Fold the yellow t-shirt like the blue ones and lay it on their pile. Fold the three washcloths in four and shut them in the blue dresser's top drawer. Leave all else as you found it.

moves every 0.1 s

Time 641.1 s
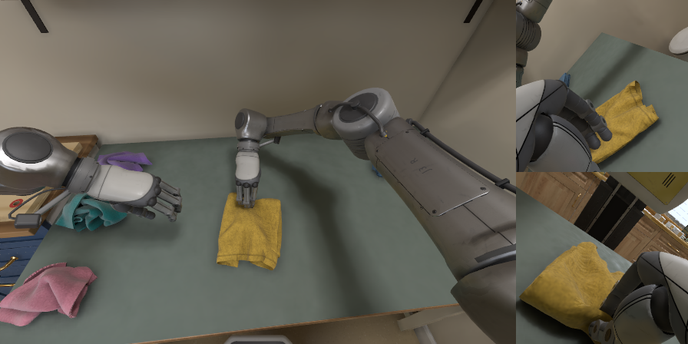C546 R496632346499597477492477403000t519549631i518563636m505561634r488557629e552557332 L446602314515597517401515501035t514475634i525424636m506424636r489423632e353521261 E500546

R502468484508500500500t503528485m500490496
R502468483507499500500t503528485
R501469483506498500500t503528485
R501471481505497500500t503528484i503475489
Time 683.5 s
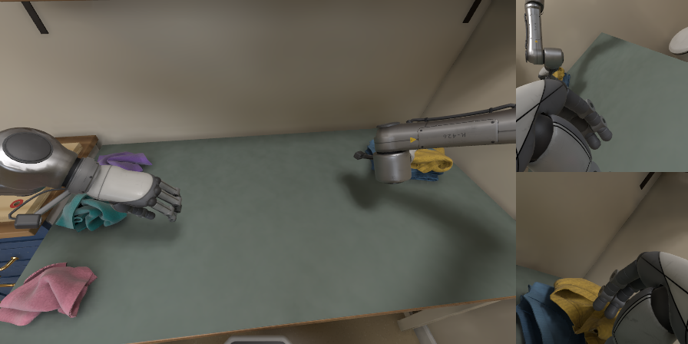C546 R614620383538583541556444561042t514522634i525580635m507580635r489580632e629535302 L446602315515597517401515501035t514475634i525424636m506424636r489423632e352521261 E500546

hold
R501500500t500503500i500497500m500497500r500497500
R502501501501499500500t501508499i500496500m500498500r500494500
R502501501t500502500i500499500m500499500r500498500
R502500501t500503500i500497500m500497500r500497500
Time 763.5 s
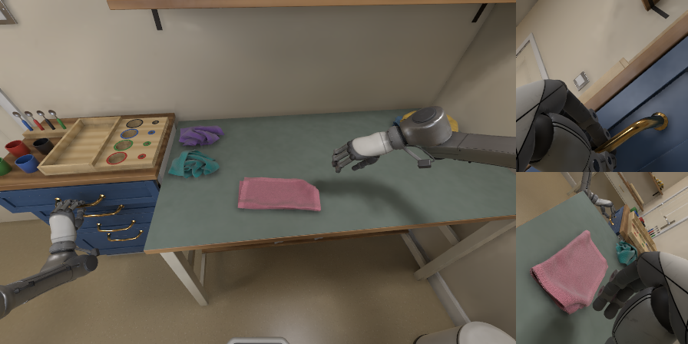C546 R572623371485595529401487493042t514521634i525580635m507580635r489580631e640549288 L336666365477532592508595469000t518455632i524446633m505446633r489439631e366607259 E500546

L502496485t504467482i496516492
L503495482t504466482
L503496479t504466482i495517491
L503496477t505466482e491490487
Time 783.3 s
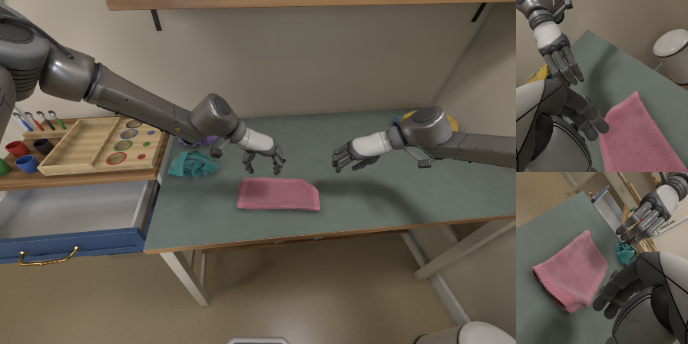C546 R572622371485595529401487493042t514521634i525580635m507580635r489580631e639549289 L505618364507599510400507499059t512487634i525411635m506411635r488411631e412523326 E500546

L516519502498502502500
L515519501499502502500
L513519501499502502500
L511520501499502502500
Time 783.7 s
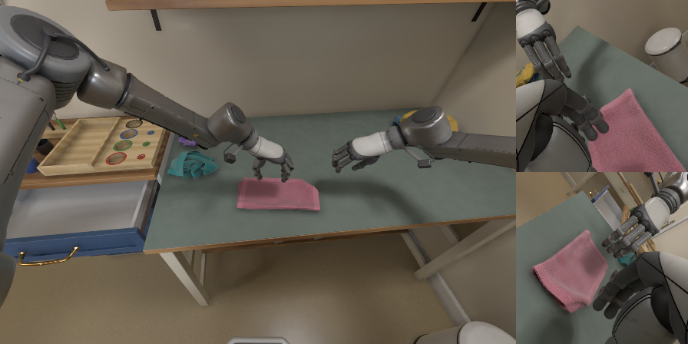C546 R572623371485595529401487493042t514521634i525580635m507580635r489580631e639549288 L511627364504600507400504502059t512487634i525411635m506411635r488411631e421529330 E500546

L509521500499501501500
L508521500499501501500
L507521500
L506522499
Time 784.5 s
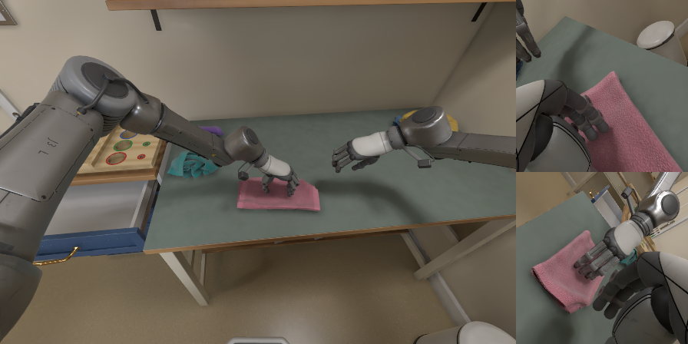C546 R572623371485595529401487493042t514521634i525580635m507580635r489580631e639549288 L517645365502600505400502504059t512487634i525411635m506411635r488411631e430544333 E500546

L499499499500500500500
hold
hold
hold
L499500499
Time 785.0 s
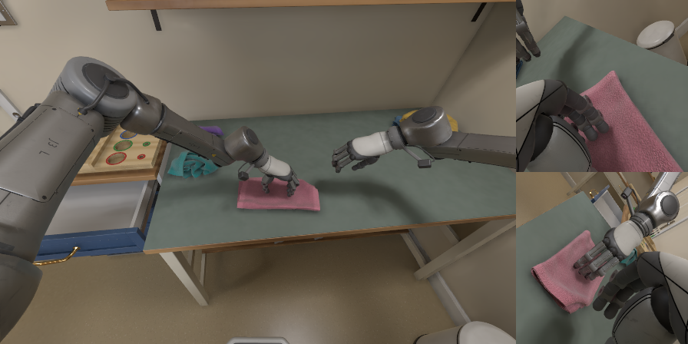C546 R572623371485595529401487493042t514521634i525580635m507580635r489580631e639549289 L517645365502600505400502504059t512487634i525411635m506411635r488411631e430544333 E500546

L499502499
L499503499
L499502499
L499501499
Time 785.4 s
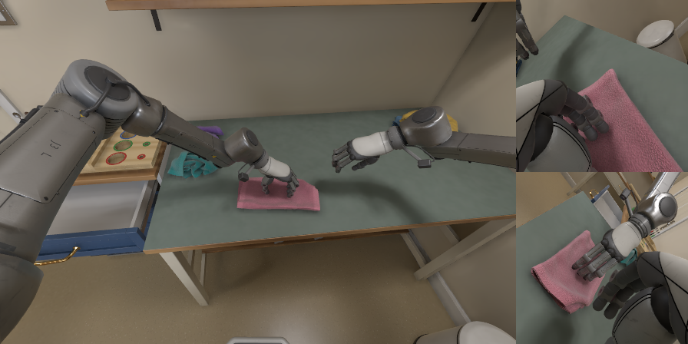C546 R572623371485595529401487493042t514521634i525580635m507580635r489580631e639549289 L517647365502600504400502504059t512487634i525411635m506411635r488411631e430545333 E500546

L499501499t500498500i500502500m500502500r500502500
Lt500494500i500503500m500501500r500504500
L499500499t501486499i500508500m500504500r500505500
L499500499t502478497i499512499m500506499r500505500
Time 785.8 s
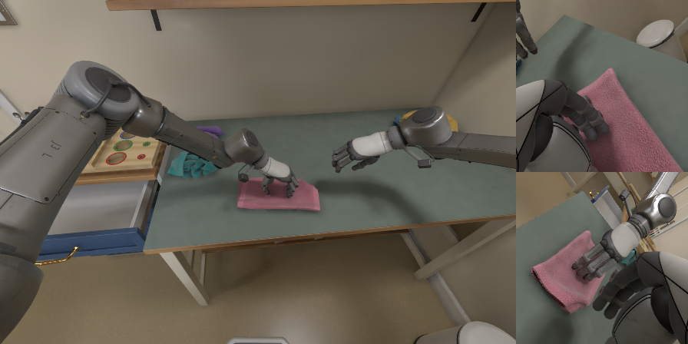C546 R572623371485595529401487493042t514521634i525580635m507580635r489580631e639549289 L517647365502600505400502504052t513482634i525414635m506413635r488415631e430546333 E500546

L500501499t501484497m500506499r500505500
Lt500493499i500506499m500506500r500507500
L499500499t499501500m500505500r500507500
Lt499503501r500506500
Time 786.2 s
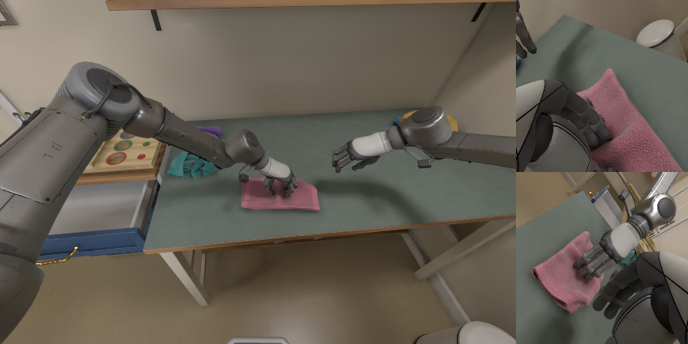C546 R572623371485595529401487493042t514521634i525580635m507580635r489580631e639549289 L518648365502600504400502504030t516468632i524423635m506419635r489421631e430546333 E500546

L498501499t499504501i500501500r500504500
Lt499504501m500501500
L499501499t499504501i500500501
Lt499504501r500501500
Lt499504501
Lt499506501i500498500m500499501r500497500
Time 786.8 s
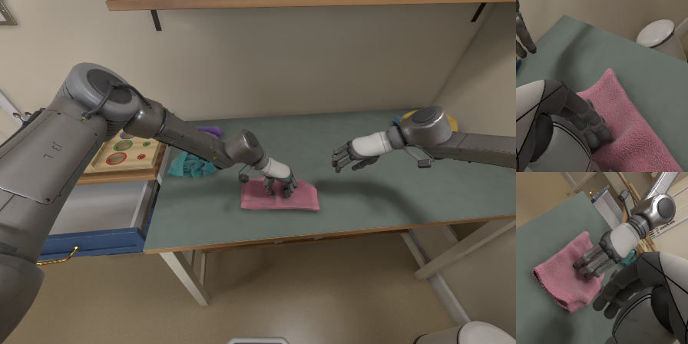C546 R572623371485595529401487493042t514521634i525580635m507580635r489580631e639549289 L518648365502600505400502504032t515471633i524424635m506422635r489427631e430547333 E500546

Lt498509501i500494500m500496501r500492500
Lt498511500i500492500m500494500r500489500
Lt498510500i501492500m500494500r500491500
Lt498509500i501493500m500495500
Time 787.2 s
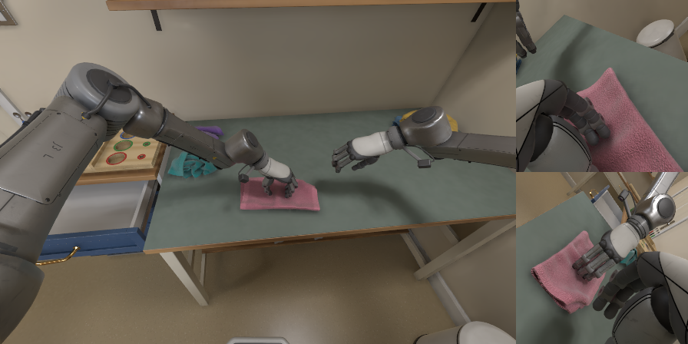C546 R572623371485595529401487493042t514521634i525580635m507580635r489580631e639549289 L517648365502600505400502504045t514479633i524418635m506417635r489416631e430546333 E500546

Lt499508501i501494501m500496501
Lt499507501
Lt500502501i500499501m500500501r500502500
Lt500495500i500502500m500501500r500505500
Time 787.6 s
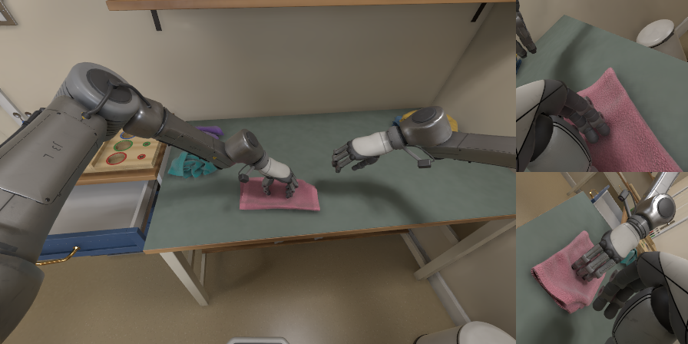C546 R572623371485595529401487493042t514521634i525580635m507580635r489580631e639549289 L517648365502600505400502504051t513483634i525416636m506415635r489416631e430546333 E500546

Lt501487498i499506499m500503499r500506500
L499501499t502479496i499511498m500505499
Lt502477495i499513498m500507499
L499500499t501480495i499513498m500508499r500503500
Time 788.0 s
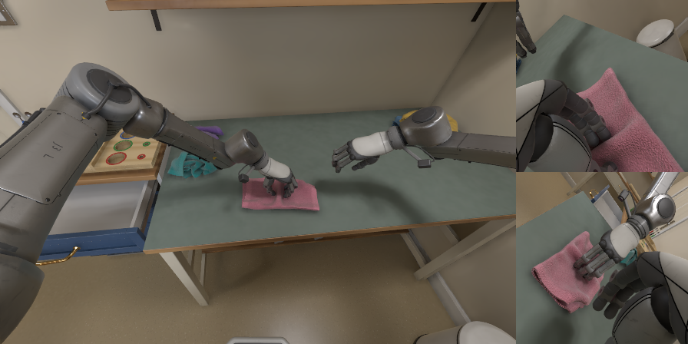C546 R572623371485595529401487493042t514521634i525580635m507580635r489580631e639549289 L517648365502600505400502504023t517462631i524426634m506421634r489421631e430546333 E500546

Lt500491498i500508499m500507499r500505500
L499500499t498500501i500504500r500506500
L499501499t498504502i500501500m500502500r500505500
Lt498507503i500499501m500500501r500502500
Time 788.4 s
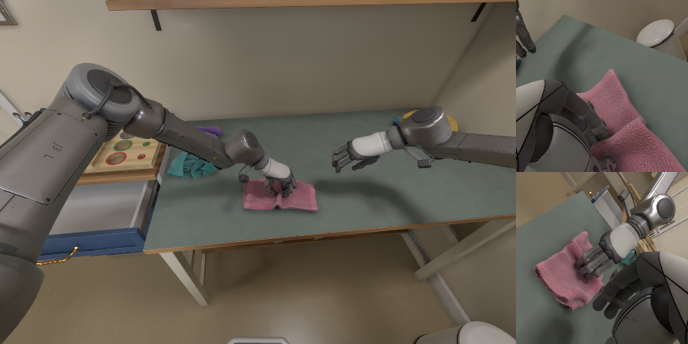C546 R572623371485595529401487493042t514521634i525580635m507580635r489580631e639549289 L518648365502600505400502504015t517459631i524430634m506426634r489427631e430547333 E500546

Lt497512503i501496501m500499501r500498500
Lt497515503i501494501m500498501r500496500
Lt498513502i501493501m500498501r500496500
Lt498512501i501493501m500498501
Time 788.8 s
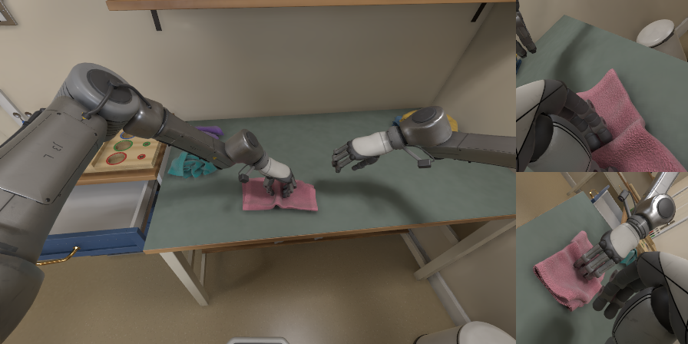C546 R572623371485595529401487493042t514521634i525580635m507580635r489580631e639549289 L517648365502600505400502504029t515470633i525426635m506425635r489423631e430547333 E500546

Lt498510501i501494501m500498501
Lt498509501m500498501
Lt499503501i500498501m500500501r500502500
L499501499t500496500i500501500m500501500r500504500
Lt501485497i499506499m500504499r500505500
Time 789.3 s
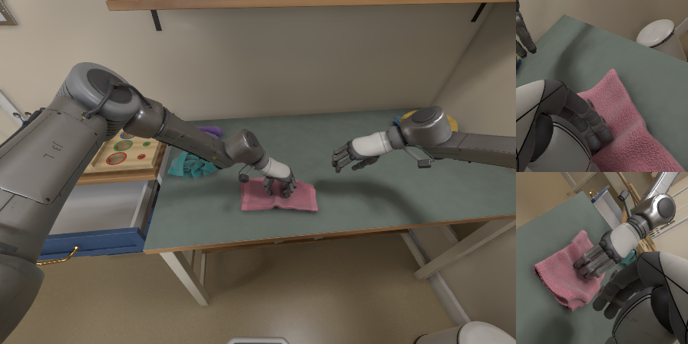C546 R572623371485595529401487493042t514521634i525580635m507580635r489580631e639549289 L517648365502600505400502504034t514475634i525425635m506425636r489425631e430546333 E500546

L499501499t502476493i499512497m500507497r500504500
Lt502473491i499514496m500509497r500503500
L499500499t501480493i499513497m500508498r500503500
Lt499492498i499507499m500504500r500503500
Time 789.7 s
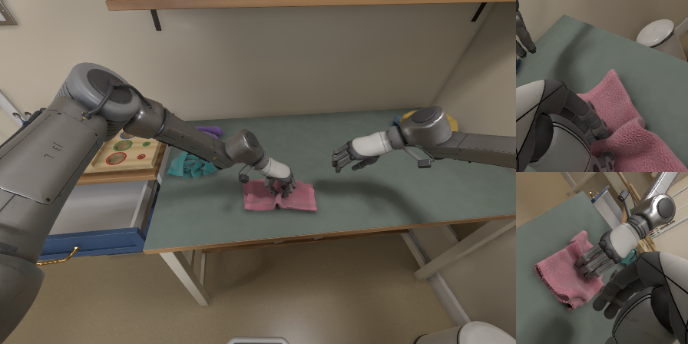C546 R572623371485595529401487493042t514521634i525580635m507580635r489580631e639549289 L517648365502600505400502504007t518455629i524432633m507431633r489430631e430546333 E500546

L498501499t499497499i500505499r500504500
Lt499500500i500504499m500503500r500504500
Lt498502501i500502500m500502500
L499502499t498504502i500501500r500502500
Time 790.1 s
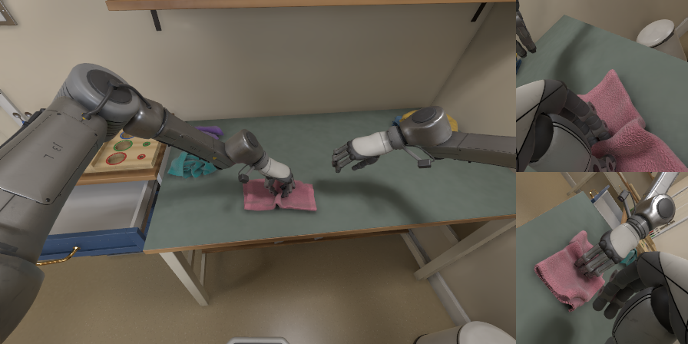C546 R572623371485595529401487493042t514521634i525580635m507580635r489580631e639549289 L517648365502600505400502504010t517459631i524433634m507432634r489434631e430547333 E500546

Lt498505502i500500501m500500501
Lt499505502i500499501r500502500
Lt499505502
L498503499
Lt499505501i501498500r500499500
Lt499506501i501497500m500498500r500495500
Lt499508502i501496501m500497501r500494500
L499502499t499506501i500498501m500499500r500497500
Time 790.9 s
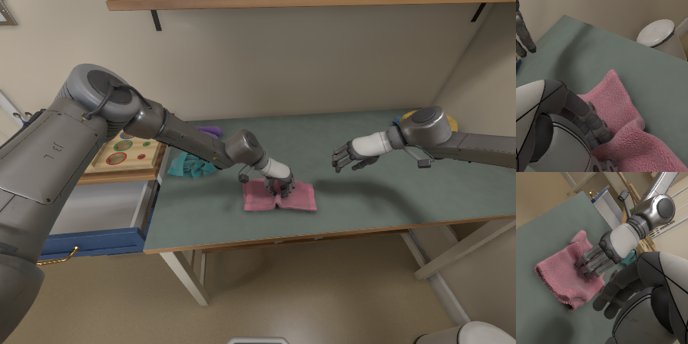C546 R572623371485595529401487493042t514521634i525580635m507580635r489580631e639549289 L517648366503600505400502504014t517463633i525433634m507432635r489432631e430547333 E500546

Lt499506502m500500501
Lt499503502r500502500
Lt499503501m500499501r500503500
L498503499t501491497i500505499m500503499r500505500
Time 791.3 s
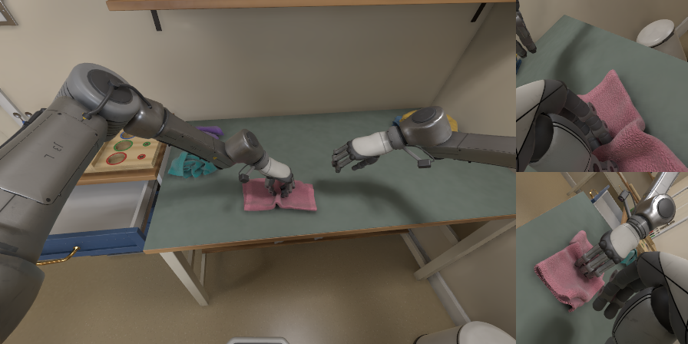C546 R572623371485594529401487493042t514521634i525580635m507580635r489580631e639549289 L518648366502600505400502504014t516463634i524433635m507432635r489433631e430547333 E500546

Lt502479493i499511497m500506498r500505500
Lt503472488i498516494m500509496
L499502499t503471486i498518493m499510496
Lt503472486i498518493
Lt503472486i498519493m499510497r500501500
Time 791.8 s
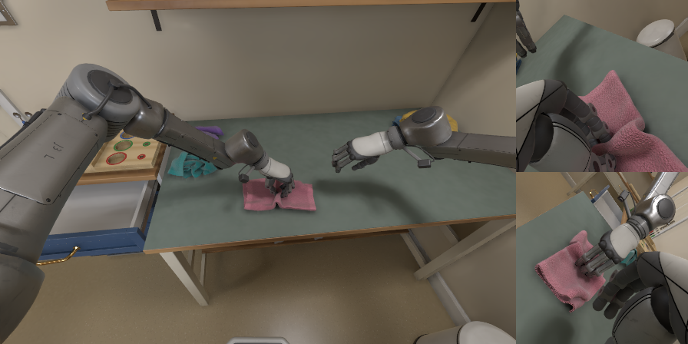C546 R572623371485595529401487493042t514521634i525580635m507580635r489580631e639549289 L518648366503600505400502504004t518456632i525435634m506435634r489437632e430547333 E500546

Lt503471485r500502500
Lt503471484i497520492m500510496
Lt503470484m500511496r500503500
Lt503470484i497520492
Lt503470484
Lt503469484
L498502498t504469484
Lt504469484i496520492m499511496
Lt504469484
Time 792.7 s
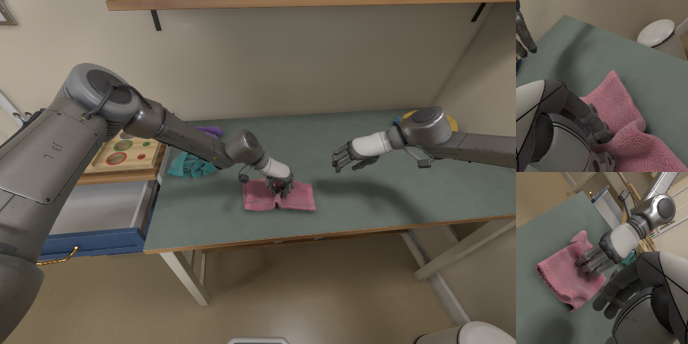C546 R572623371485595529401487493042t514521634i525580635m507580635r489580631e639549289 L518648365503600505400502504003t518456632i525436635m506436635r489440632e430547333 E500546

Lt504469483i497521491r500502499
Lt504468483m500511495
Lt504468483i499522491
Lt504468483r500501500
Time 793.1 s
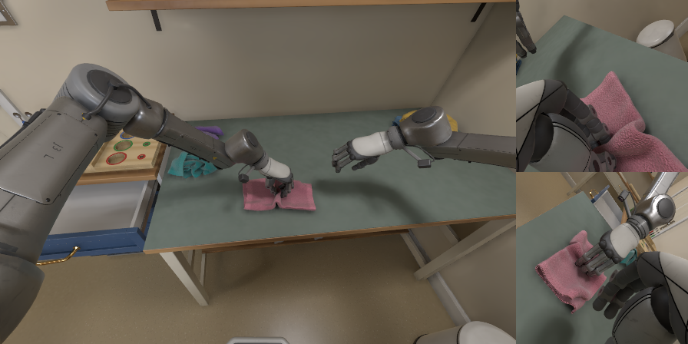C546 R572623371485595529401487493042t514521634i525580635m507580635r489580631e639549289 L518648366503600505400502504002t518456632i525437635m506437635r489441631e430547333 E500546

Lt504468483
Lt504468483i493519492m500511495r500502500
Lt504467483i492518492
L499499498t504467483m499512495
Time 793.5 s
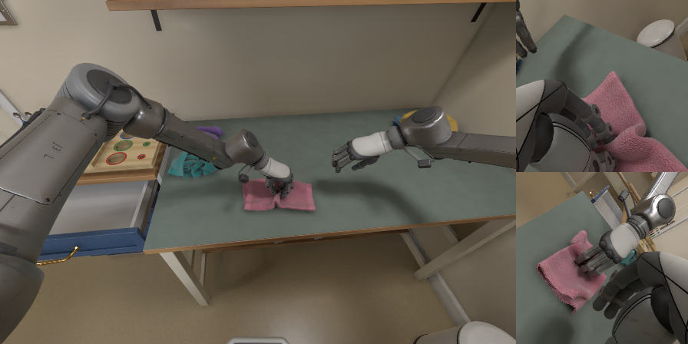C546 R572622371485595529401487493042t514521634i525580635m507580635r489580631e639549289 L517648365503600505400502504001t518455632i527439635m507438635r489442631e430547333 E500546

L499492499t504467483i494520491
L499485500t504467483
L499480499501500501500t504467483i497522490
L499479498t504467482r500501500
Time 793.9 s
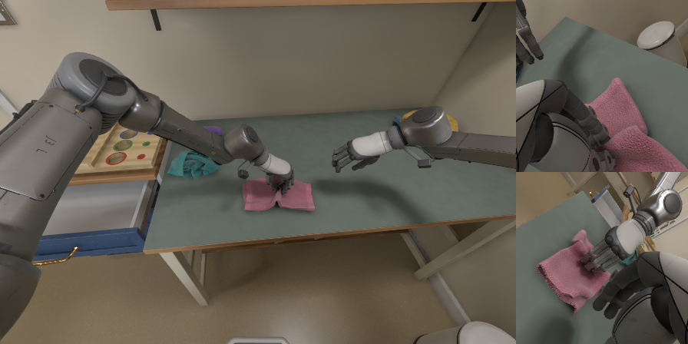C546 R572623371485595529401487493042t514521634i525580635m507580635r489580631e639549288 L517643365502600505400502504001t518455633i525437636m505438635r489443631e430541333 E500546

L499479498t504467482i496523490m500512495
L499480499t504467482i490519492m500513494r500502500
L499480499t504467482i489518492
L499479499t504467482
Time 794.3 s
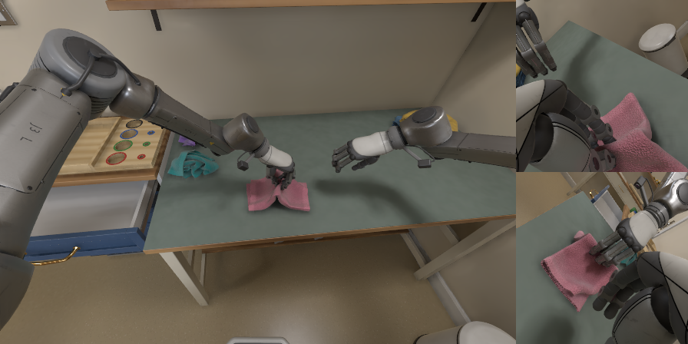C546 R572623371485595529401487493042t514521634i525580635m507580635r489580631e639549289 L517634365501600505400501504000t518454633i525438636m506438635r489445631e429534332 E500546

L498479499500500501500t504467482i496523489
L498480499t504467482
L497480498t504467482
L496480499t504467482
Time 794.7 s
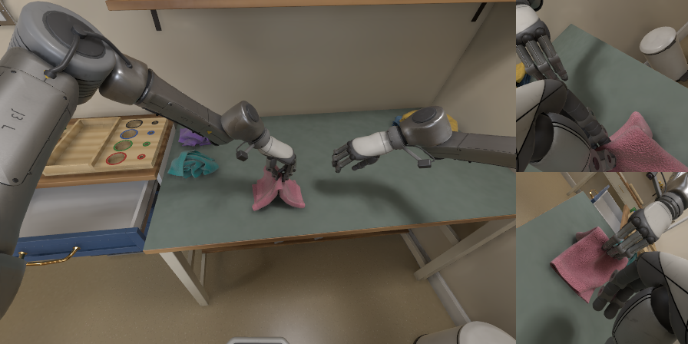C546 R572623371485595529401487493042t514521634i525580635m507580635r489580631e639549289 L517626365501600505400500504000t518454633i521437636m505440635r489445631e429526331 E500546

L496480500t504467482
L496480499t504467482
L496480499500500501500t504467482
L497483499t504467482
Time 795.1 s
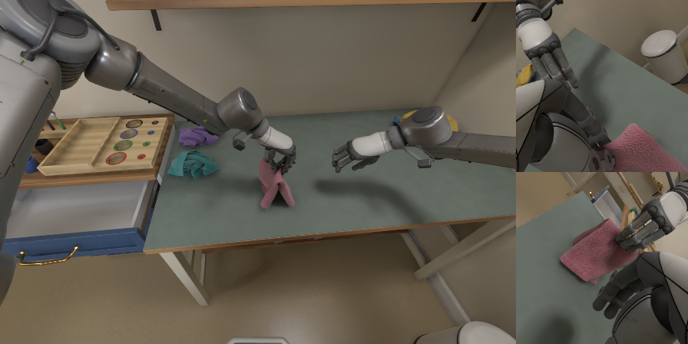C546 R572623371485595529401487493042t514521634i525580635m507580635r489580631e639549289 L515618365500600505400500505000t518454633i521437636m505440635r489445631e428519329 E500546

L498490499t504467482
Lt504467482
Lt504467482
Lt504467482
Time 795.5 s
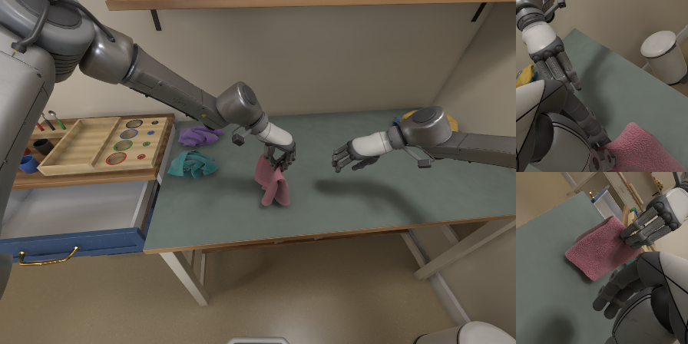C546 R572623371485595529401487493042t514521634i525580635m507580635r489580631e639549289 L515615365500600505400499505000t518454633i521437636m505440635r489445631e428517328 E500546

Lt504467482
Lt504467482
Lt504467482
Lt504467482
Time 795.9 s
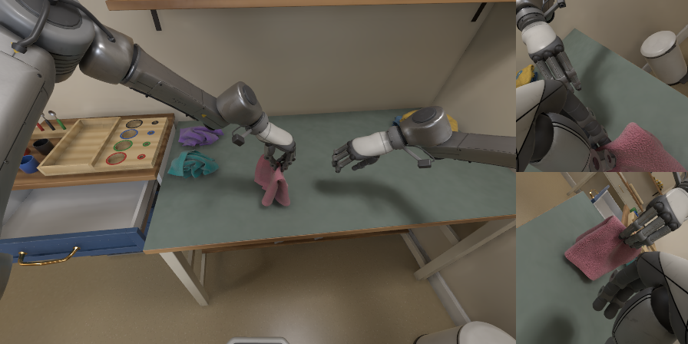C546 R572623371485595529401487493042t514521634i525580635m507580635r489580631e639549289 L515615365500600505400499505000t518454633i521437636m505440635r489445631e428517328 E500546

Lt504467482
Lt504467482
Lt504467482
Lt504467482
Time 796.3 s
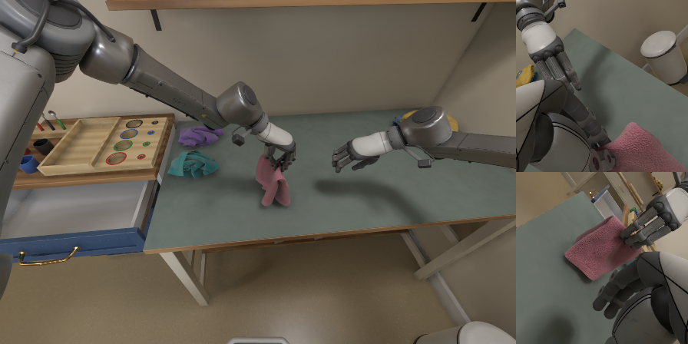C546 R572623371485595529401487493042t514521634i525580635m507580635r489580631e639549289 L515615365500600505400499505000t518454633i521437636m505440635r489445631e428517328 E500546

Lt504467482
Lt504467482
Lt504467482
Lt504467482
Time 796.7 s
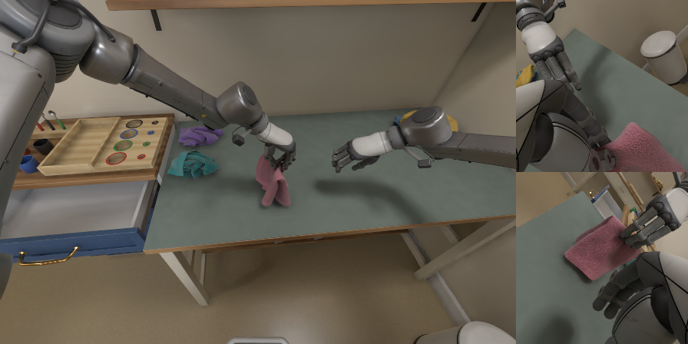C546 R572623371485595529401487493042t514521634i525580635m507580635r489580631e639549289 L515615365500600505400499505000t518454633i521437636m505440635r489445631e428517328 E500546

Lt504467482
Lt504467482
Lt504467482
Lt504467482
Lt504467482
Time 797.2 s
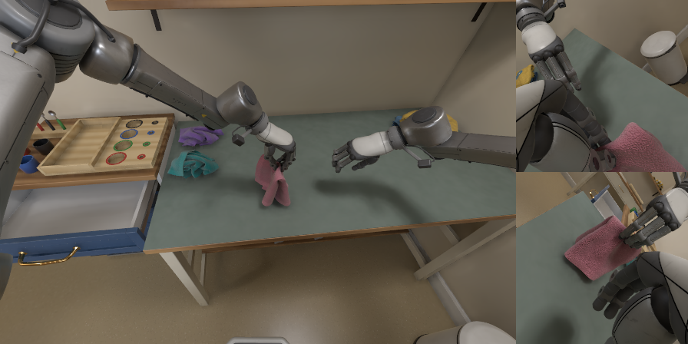C546 R572623371485595529401487493042t514521634i525580635m507580635r489580631e639549289 L515615365500600505400499505000t518454633i521437636m505440635r489445631e428517328 E500546

Lt504467482
Lt504467482 B505506500
Lt504467482 B513517500
Lt504467482 B523529500
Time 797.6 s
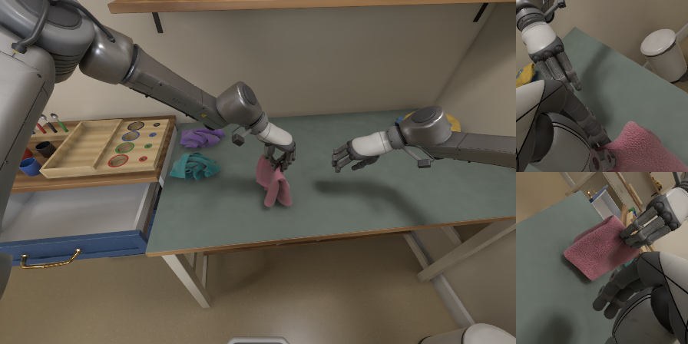C546 R571623372485594529401486493042t514521634i525580635m507580635r489580631e638549289 L514615366499600506400499505000t518454633i521437636m505440635r489445631e428518328 E500546

Lt504467482 B530536500
Lt504467482 B532538501
Lt504467482 B529535501
Lt504467482 B520525500
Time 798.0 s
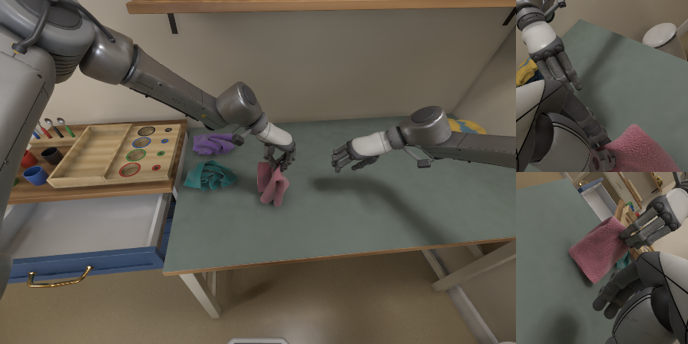C546 R572623370486595529401487493042t514521634i525580635m507580635r489580631e642549286 L516616365500600505400500505000t518454633i521437636m505440635r489445631e431518326 E500546

Lt504467482 B509511499
Lt504467482
Lt504467482
Lt504467482
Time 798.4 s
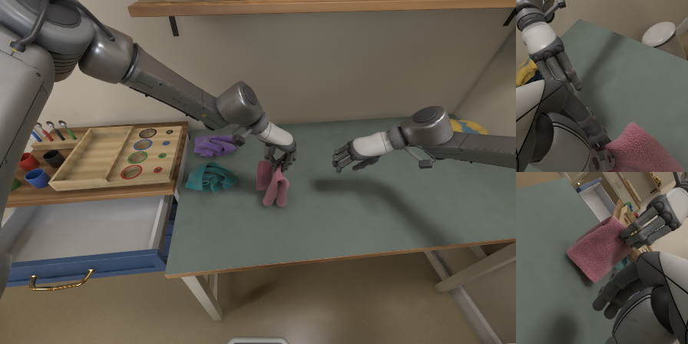C546 R572622371485594529401486493042t514521634i525580635m507580635r489580631e638549289 L515615365499600506400499505000t518454633i521437636m505440635r489445631e427517329 E500546

L497501502500499500500t504467482
Lt504467482
Lt504467482
Lt504467482
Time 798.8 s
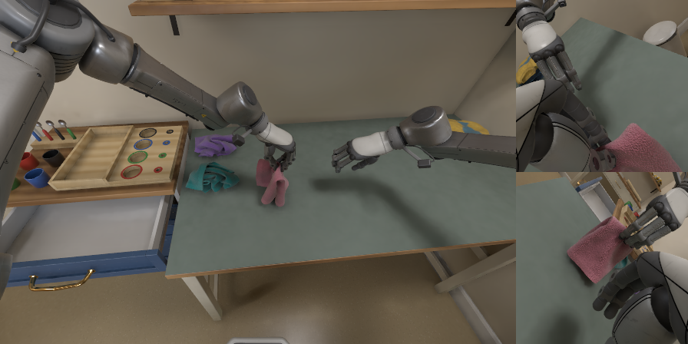C546 R572623371485595529401487493042t514521634i525580635m507580635r489580631e639549288 L515615365500600505400499504000t518454633i521437636m505440635r489445631e429517328 E500546

Lt504467482
Lt504467482
Lt504467482
Lt504467482
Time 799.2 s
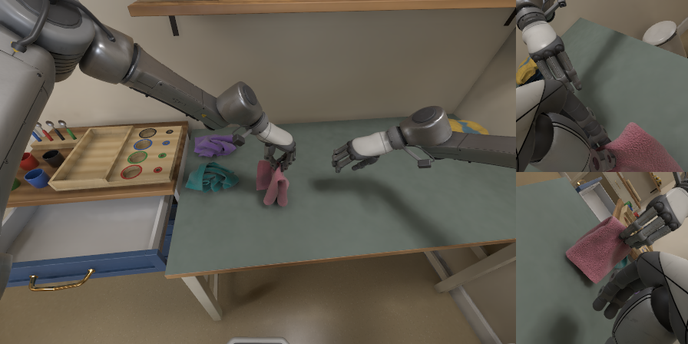C546 R572623371485595529401487493042t514521634i525580635m507580635r489580631e639549289 L515615365499600505400499504000t518454633i521437636m505440635r489445631e428517328 E500546

Lt504467482
Lt504467482
Lt504467482
Lt504467482
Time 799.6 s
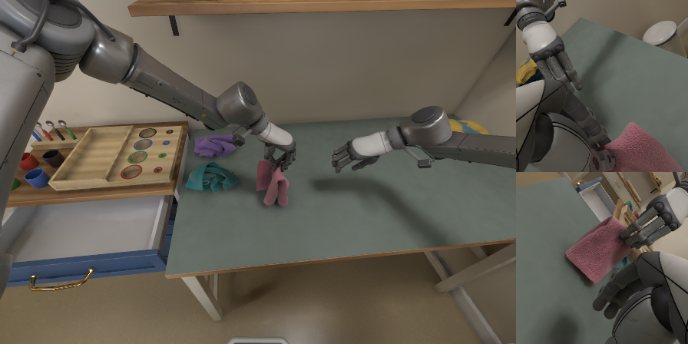C546 R572623371485595529401487493042t514521634i525580635m507580635r489580631e639549289 L515615365499600505400499504000t518454633i521437636m505440635r489445631e428517328 E500546

Lt504467482
Lt504467482
Lt504467482
Lt504467482
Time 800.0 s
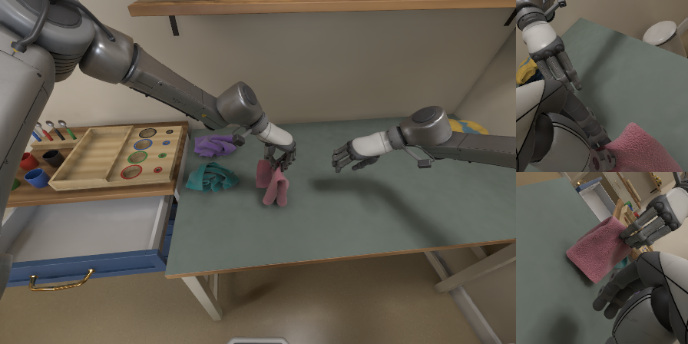C546 R572623371485595529401487493042t514521634i525580635m507580635r489580631e639549289 L515615365499600505400499504000t518454633i521437636m505440635r489445631e428517328 E500546

Lt504467482
Lt504467482
Lt504467482
Lt504467482
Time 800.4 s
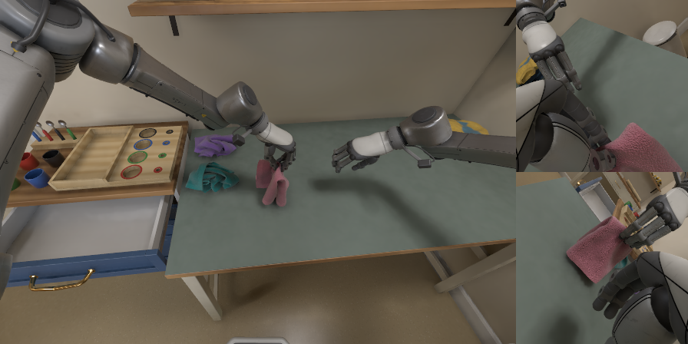C546 R572623371485595529401487493042t514521634i525580635m507580635r489580631e639549289 L515615365499600505400499504000t518454633i521437636m505440635r489445631e428517328 E500546

Lt504467482
Lt504467482
Lt504467482
Lt504467482
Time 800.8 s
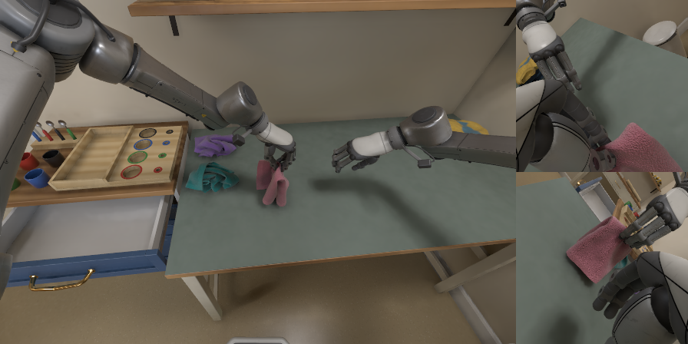C546 R572623371485595529401487493042t514521634i525580635m507580635r489580631e639549289 L515615365499600505400499504000t518454633i521437636m505440635r489445631e428517328 E500546

Lt504467482
Lt504467482
Lt504467482
Lt504467482
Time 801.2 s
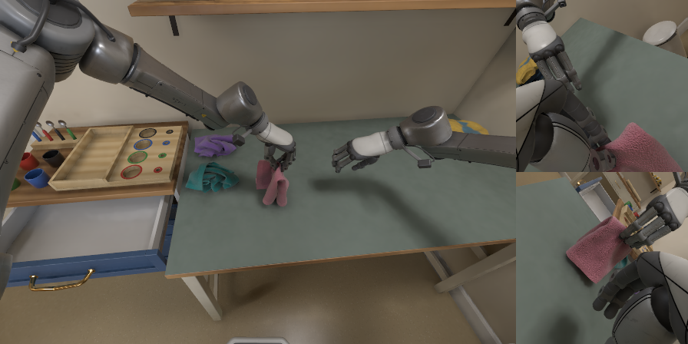C546 R572623371485595529401487493042t514521634i525580635m507580635r489580631e639549289 L515615365499600505400499504000t518454633i521437636m505440635r489445631e428517328 E500546

Lt504467482
Lt504467482
L488495495t504467482
L471489488501499500500t504467482
